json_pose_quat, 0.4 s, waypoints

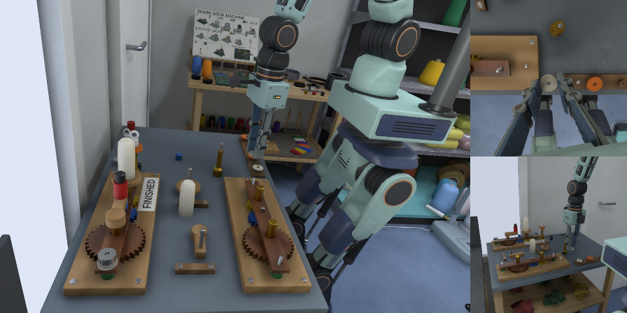R 365 106 100, 0 -1 -100, 26 -97 1, 28. Base. Camera 572 824 447, -19 -87 -46, -98 14 15
{"arm": {"position": [0.365, 0.106, 0.100], "rotation": [0.004, 0.991, 0.131, -0.001], "gripper": 0.028}, "base": [0.000, 0.000, 0.000]}

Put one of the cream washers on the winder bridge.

{"arm": {"position": [0.378, 0.184, 0.097], "rotation": [0.001, 0.991, 0.131, 0.000], "gripper": 0.017}}
